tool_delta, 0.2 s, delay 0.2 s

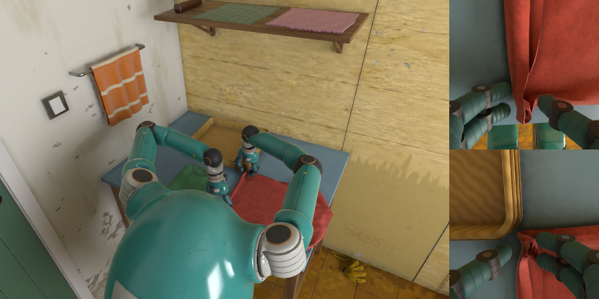R 62 903 1039, -6 98 20, 89 14 -44, 23, tips 0 -21 146, 12 20 147, -12 20 147. L -52 907 804, 8 97 -23, 88 -17 -44, 26, tips 0 22 146, 12 -21 147, -12 -21 147. Base. Camera 1718, -2 60 80, 100 4 0

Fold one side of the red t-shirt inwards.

R504501461500499502504t500497500i500503500m500503500 L497504465504501498504t500501500i500499500m500499500 B500500500
